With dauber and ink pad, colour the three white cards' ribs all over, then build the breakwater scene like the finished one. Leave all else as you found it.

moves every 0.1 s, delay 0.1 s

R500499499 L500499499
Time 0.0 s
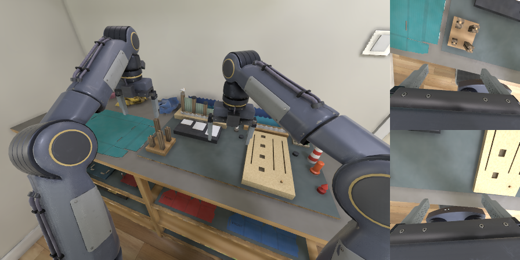C537 R529582344500600500598500482110e563543276 L452570368500600500598500482110e442545297 E510537

R500498499 L500498499
R500495499e500496501 L501495499e500496501
R500491499e500490500 L501490499e500490500
R501486499e500485500 L500485499e500485500
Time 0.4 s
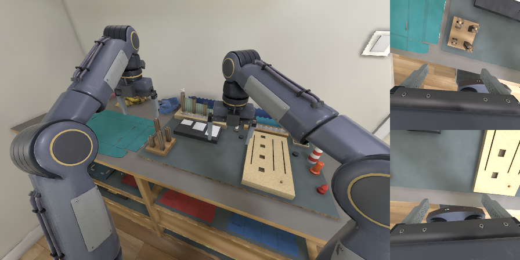C537 R529581344500600500598500482110e562543277 L452570368500600500598500482110e442545297 E510537

R501482499e500482500 L500482498e500482500
R500477499e500480501 L501478498e501480501
R500473499e499479501 L501474499e502479503
R500472499e499478502 L500471499e507478502
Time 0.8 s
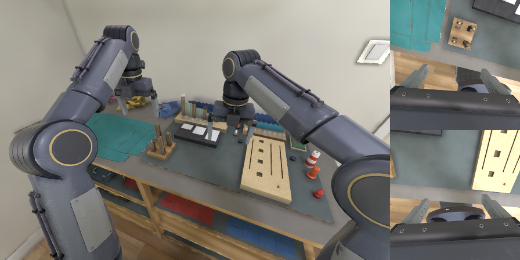C537 R529581344500600500598500482110e562544277 L452570367500600500598500482110e442546297 E510537

R501474498e499478501 L500473499e506477501
R501477498e500478500 L501476499e501478501
R500476499e500478501 L501476499e501478501
R500476499e500478501 L500476499e500478501
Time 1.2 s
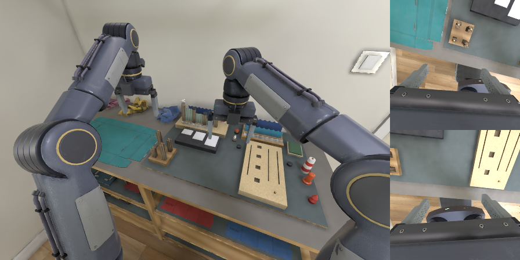C537 R529580344500600500598500482110e562544277 L452569368500600500598500482110e443546298 E510537

R501477499e500478500 L500476499e499478501
R501477499e500477500 L500477499e499478501
R500476499e499477500 L501476499e500477501
R500477499e499478501 L501477498e500478500
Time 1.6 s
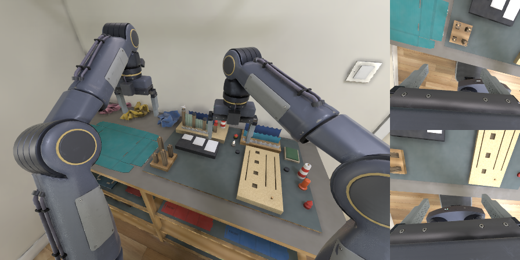C537 R529580344500600500598500482110e562544277 L452569368500600500598500482110e443546298 E510537

R500476499e500478501 L500475498e501478500
R500476498e500478501 L500475499e501477500
R501477498e500478500 L500477499e500478501
R501476499e499478500 L501477499e500478501
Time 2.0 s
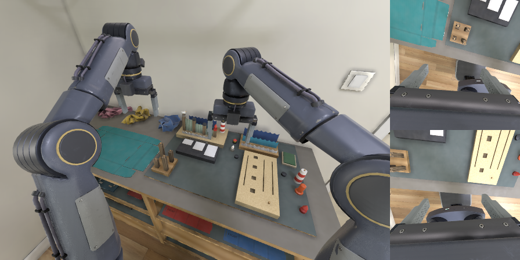C537 R529580344500600500598500482110e562544277 L452569368500600500598500482110e443546297 E510537

R500477499e499478501 L501477499e500479501
R500478499e500478501 L501477499e499479501
R500477499e500478501 L500476499e500478501
R501477499e500478500 L500476498e500478500
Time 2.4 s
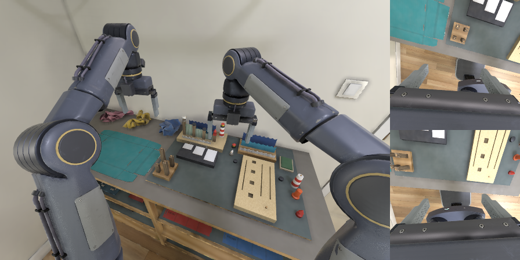C537 R529580344500600500598500482110e562543277 L452569368500600500598500482110e443545298 E510537

R501476498e500478500 L501476498e501478500
R501476498e500478500 L500477498e500478501
R500477499e500478501 L500477499e500479501
R500479499e500479501 L500478499e498479502
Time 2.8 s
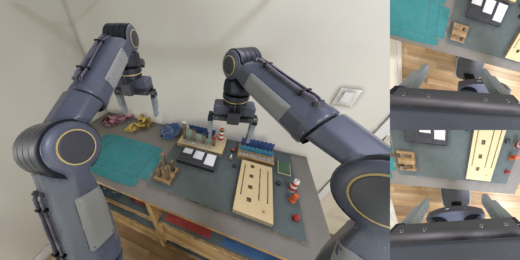C537 R529580344500600500598500482110e562544277 L452569367500600500598500482110e443546297 E510537

R500481499e501478500 L501480499e496479501
R501484498e501479499 L501484498e496480499
R501489498e501486499 L500489498e498486499
R500494499e500494501 L500494498e500494501
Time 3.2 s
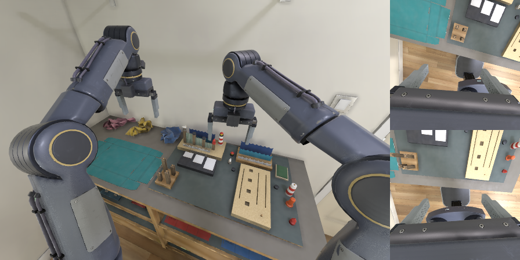C537 R529582344500600500598500482110e562543276 L452571368500600500598500482110e442546297 E510537

hold
L501499499
R501499498
hold
hold
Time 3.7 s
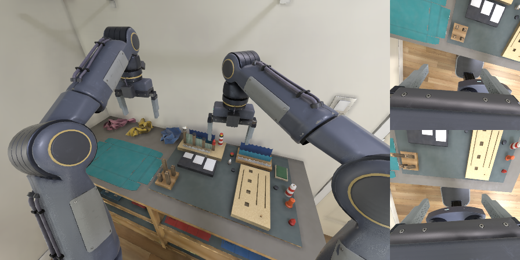C537 R529582344500600500598500482110e563543276 L452571368500600500598500482110e442545297 E510537

B500500502
B500499509
B499497518
B499496528
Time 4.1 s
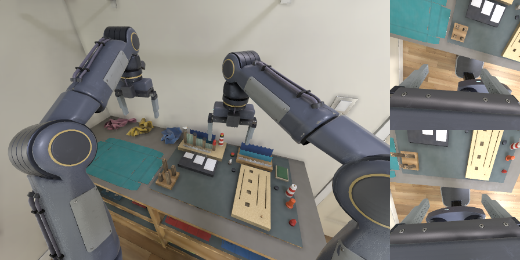C537 R529582344500600500598500482110e563543276 L452571368500600500598500482110e442545297 E510537

B499494537
B499493546
B499492555
B499491561
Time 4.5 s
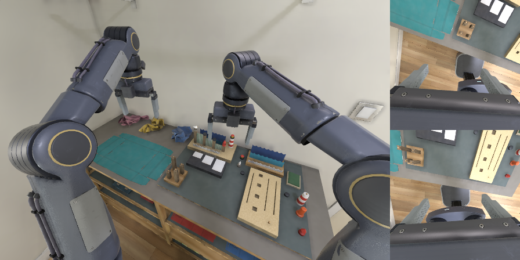C537 R529582344500600500598500482110e563543276 L452571368500600500598500482110e442545297 E510537

B498490569
B498489573
B498489578
B498488581
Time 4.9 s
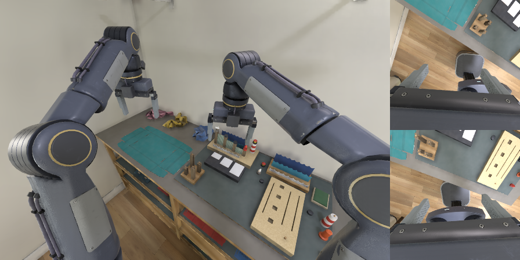C537 R529582344500600500598500482110e563543276 L452571368500600500598500482110e442545297 E510537

B498488582
B499487585
B499488582
B498488581
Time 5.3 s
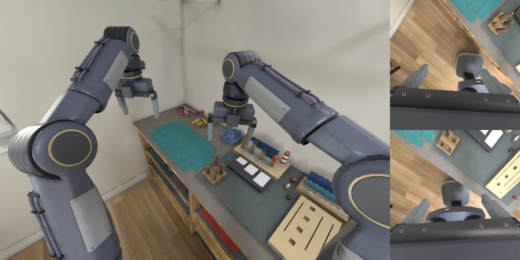C537 R529582344500600500598500482110e563543276 L452571368500600500598500482110e442545297 E510537

B498488581
B498489576
B499490571
B499491563
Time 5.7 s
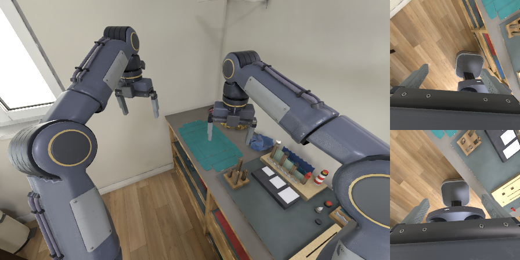C537 R529582344500600500598500482110e563543276 L452571368500600500598500482110e442545297 E510537

B499491558
B498492550
B498494542
B499496532
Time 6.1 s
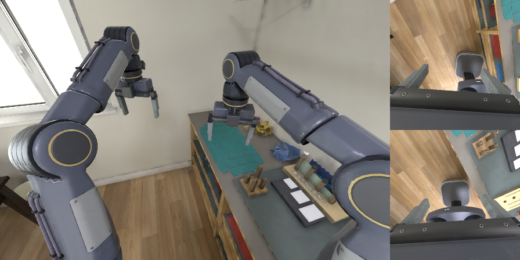C537 R529582344500600500598500482110e563543276 L452571368500600500598500482110e442545297 E510537

R500499499 L500499499 B500497522
B500498512
hold
hold
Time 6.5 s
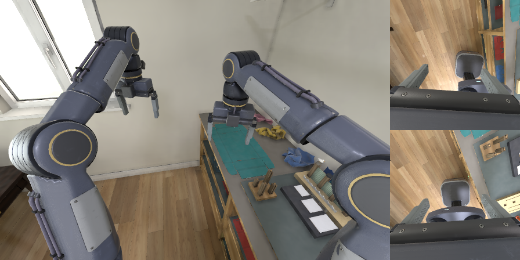C537 R529582344500600500598500482110e563543276 L452571368500600500598500482110e442545297 E510537

hold
hold
E499500
E486503
E461508
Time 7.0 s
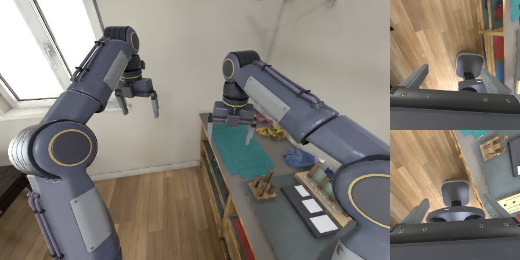C537 R529582344500600500598500482110e562543276 L452571368500600500598500482110e442545297 E510537

E428516
E396523
E370528
E354532
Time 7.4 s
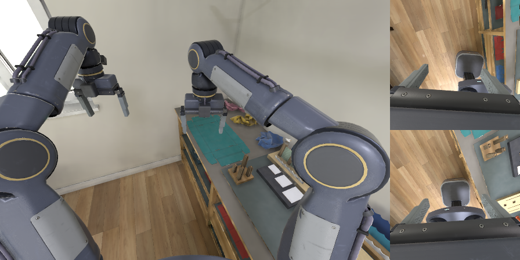C540 R501580348500600500600500506110e550541290 L421570353500600500600500506110e427544282 E497540

E350533
E358531
E378526
E409520
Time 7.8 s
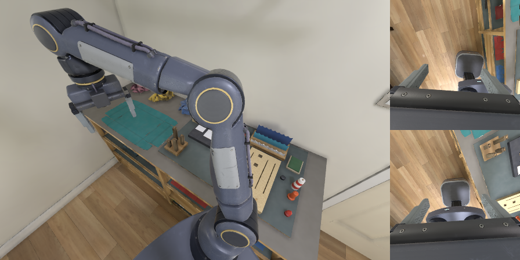C547 R433578328500600500578500562110e506539308 L365567285500600500578500562110e411541231 E461548

E445512
hold
hold
hold
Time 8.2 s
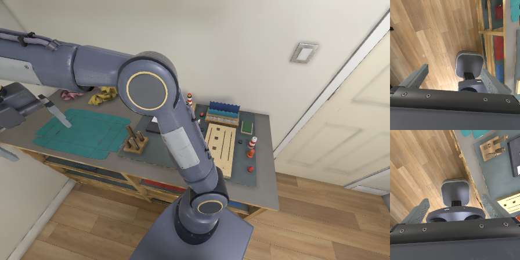C551 R406577303500600500555500583110e482538307 L355566241500600500555500583110e416540204 E443551

hold
hold
hold
R511504503500501500460
R521510506500502500460
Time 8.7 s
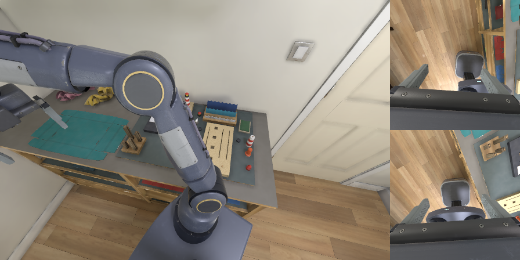C551 R406577302500600500554500584110e482538307 L355566240500600500554500584110e416540203 E443551

R535516510500503500460
R543521513500503500500
R548524514500504500460
R549524514500504500467
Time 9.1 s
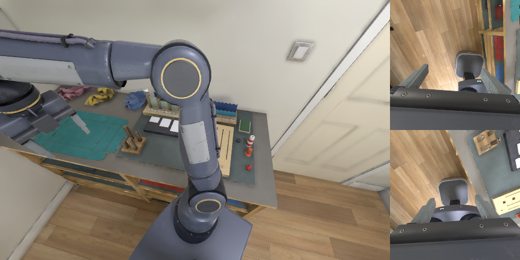C551 R420585306500600500558500582076e496535310 L355566240500600500554500584110e416540203 E443551

R550525515500504500500
R550525515500505500500
R549524514500505500500
R550525514500504499500
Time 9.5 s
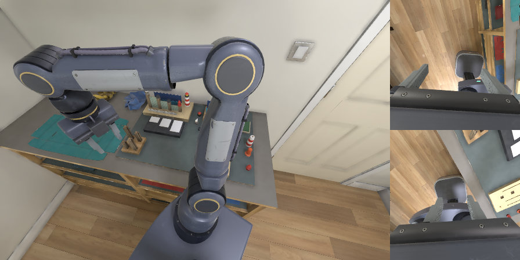C551 R441595312500600500563500577050e517534311 L355566240500600500554500584110e416540203 E443551

R549524514500504499500
R549524514500504500500
R549524514500504500500
R549525514500504500500
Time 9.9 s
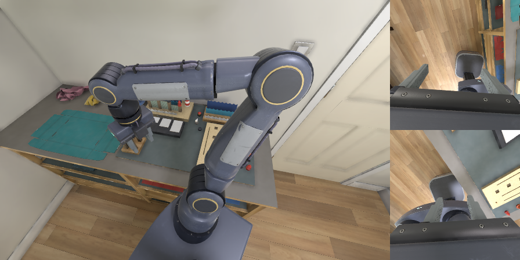C551 R461606319500600500568500574050e536537309 L355566240500600500554500584110e416540203 E443551

R548525514500504499500
R549525514500504499500
R549524514500504500500
R549524514501505500500
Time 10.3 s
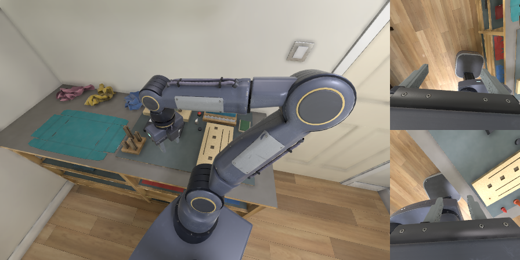C551 R481617325500600499572500570050e552543302 L355566240500600500554500584110e415540203 E443551

R550525514501505499500e530519477
R548524514500504499500e525518478
R548524514500504500500e521516476
R548524514501504500500e517514475
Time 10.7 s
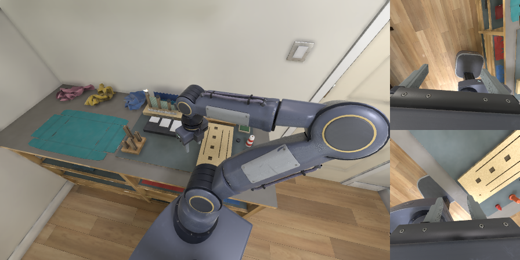C551 R502628331500600499576501565050e565551292 L355565240500600500554500584110e415540203 E443551

R548524514501504499500e513512477
R548524515501504499500e509511481
R549524515500505499500e507509484
R549524515500505499500e506508488
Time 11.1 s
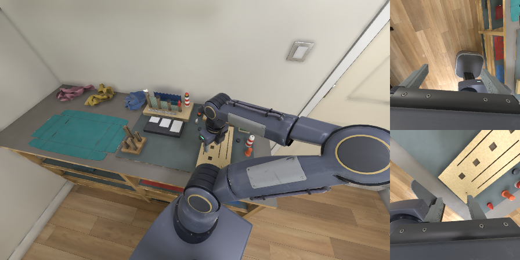C551 R521639337499600500580501560050e572557282 L354566240500600500554500584110e415540203 E443551

R550525516501504499500e506508492
R549524516501504499500e507509497
R550524516501505499500e508510501
R550524516501505499500e510512503
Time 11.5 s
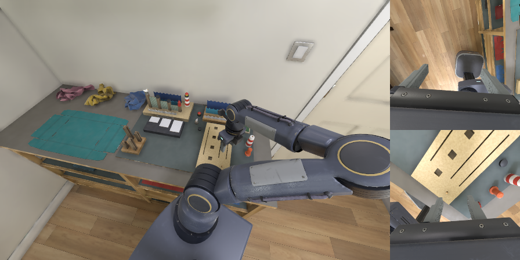C551 R541649343499600499584501555050e575561279 L354566240500600500554500584110e415540203 E443551

R551524516501504499500e511515506
R550524516500504499500e513518507
R549524516500505499500e514520509
R546522515501504499500e513520509
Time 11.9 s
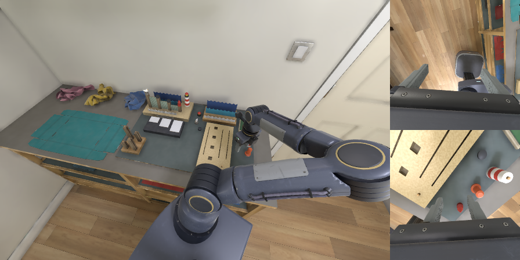C551 R562660349499600499587501550050e580567280 L354565240500600500554500584110e415540203 E443551

R538517512501503499500e510516507
R527511509e507512506
R514505505500502499500e503506504
Re501502502
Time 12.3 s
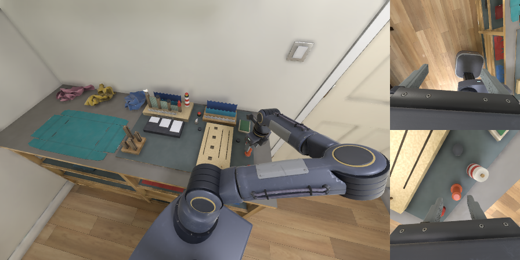C551 R575667353499600500589501546050e584575283 L354566240500600500554500584110e415540203 E443551

hold
hold
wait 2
R500499500
R500498500
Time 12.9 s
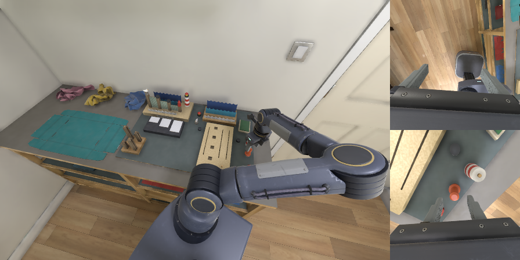C551 R576667354500600499589501545050e585576283 L354566240500600500554500584110e415540203 E443551

hold
hold
hold
R499507499
R498516500
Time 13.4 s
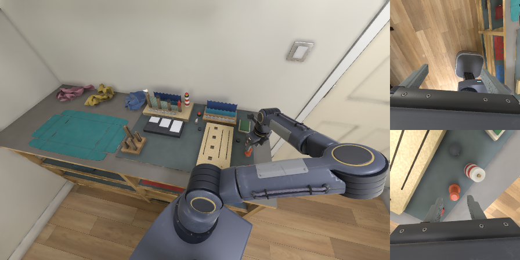C551 R576667354500600500589500545050e585576284 L354566240500600500554500584110e415540203 E443551

R498522500
R499523500
R500521499
R500517499
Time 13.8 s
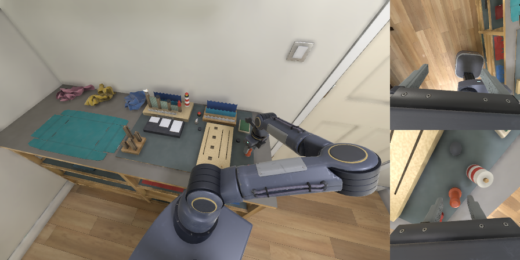C551 R575675354500600499589501545050e587579286 L354566240500600500554500584110e415540203 E443551

R500509499
hold
hold
R500499500501500500460
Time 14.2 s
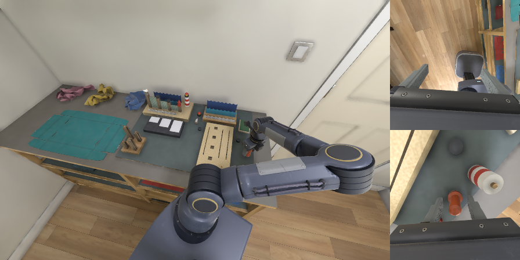C551 R575680354500600499589501546050e588582287 L354566240500600500554500584110e415540203 E443551

R500500500501500500460
R500500499500500500460
hold
R500499499500500500463
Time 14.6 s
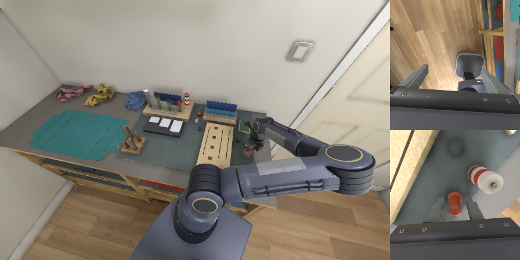C551 R575680354500600500589500545037e588582287 L354566240500600500554500584110e415540203 E443551

hold
R500498500
R500490500
R501480501
